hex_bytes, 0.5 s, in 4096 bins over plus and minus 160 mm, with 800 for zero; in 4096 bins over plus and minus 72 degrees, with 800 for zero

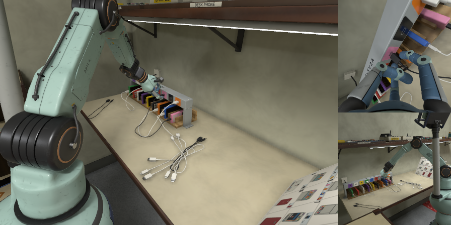R -44 400 986, 55 72 42, -59 69 -42, 31, tips 0 29 103, 18 11 147, -18 10 147. Base. Camera 536, 0 46 89, 100 -1 0

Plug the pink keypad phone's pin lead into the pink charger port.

8058B77857FF80980BC7A800800800800800800800800800800800800
